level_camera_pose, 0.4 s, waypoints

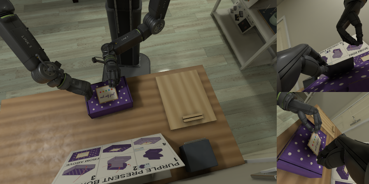R -209 698 304, 4 99 -13, 100 -4 5, 0, tips 12 34 104, 18 42 105, 4 41 105, -10 42 102, -23 44 92. L -113 727 365, 4 44 -90, -30 86 41, 0, tips 12 -35 104, 16 -43 105, 2 -44 106, -10 -38 102, -23 -40 92. Base. Camera 1636, 2 91 41, 100 -2 0
R448674326504599487600496505000t500500500i500500500m500500500r500500500l500500500 L472682341504544410470586541000t500500500i500500500m500500500r500500500l500500500 B500500500

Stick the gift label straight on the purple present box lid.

R456678322504599487600496503001t501503499i500497499m500499500l500501500 L471685342503544410469586541000t500493498i501506498m502508495r500498501
